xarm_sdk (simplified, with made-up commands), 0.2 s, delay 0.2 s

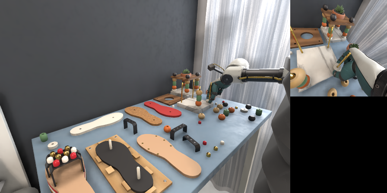R 462 -490 42, 22 20 -95, 64 -77 -2, 17, tips 16 23 124, 15 65 126, 7 45 63, -10 42 56, -22 42 51. Base. Camera 133 293 346, 69 -64 -33, -69 -72 -4
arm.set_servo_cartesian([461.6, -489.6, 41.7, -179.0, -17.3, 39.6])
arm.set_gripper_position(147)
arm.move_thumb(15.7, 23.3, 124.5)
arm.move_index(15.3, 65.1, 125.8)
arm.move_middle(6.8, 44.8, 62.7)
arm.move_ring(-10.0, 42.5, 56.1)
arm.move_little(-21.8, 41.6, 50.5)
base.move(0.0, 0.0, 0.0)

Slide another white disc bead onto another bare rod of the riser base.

arm.set_servo_cartesian([461.7, -489.9, 99.3, -179.0, -17.3, 39.6])
arm.set_gripper_position(328)
arm.move_thumb(15.5, 4.7, 123.6)
arm.move_index(15.3, 86.4, 124.8)
arm.move_middle(6.8, 43.8, 67.7)
arm.move_ring(-10.0, 42.5, 59.1)
arm.move_little(-21.8, 40.6, 53.6)
